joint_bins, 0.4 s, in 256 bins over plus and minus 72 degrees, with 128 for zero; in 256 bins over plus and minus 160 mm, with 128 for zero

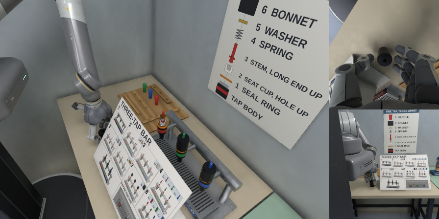R joints -48 57 -40 139 -62 -42 45, 387 51 49, 4 6 -100, 49 87 7, 56, tips 0 -41 176, 30 38 178, 0 39 178, -30 38 178. Torso joints 886. Camera 473 -584 703, 22 73 -65, 97 -24 6

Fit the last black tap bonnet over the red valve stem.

128 128 128 128 128 128 128 58 128 135 128 128 121 128 128 121 128 128 121 128 128
